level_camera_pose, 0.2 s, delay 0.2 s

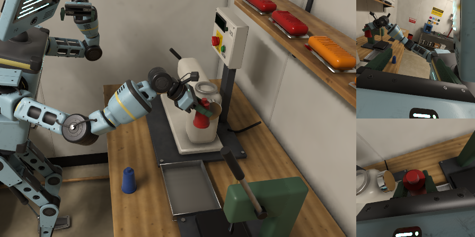R 142 634 955, 81 58 10, 13 0 -99, 36. L -393 484 1377, 18 7 -98, -98 -4 -18, 110. Camera 953, 4 58 82, 100 -6 0
R535659489581558510513500401036 L402621594518507402402496482110

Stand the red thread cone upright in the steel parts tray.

R533676472581558507510499400026
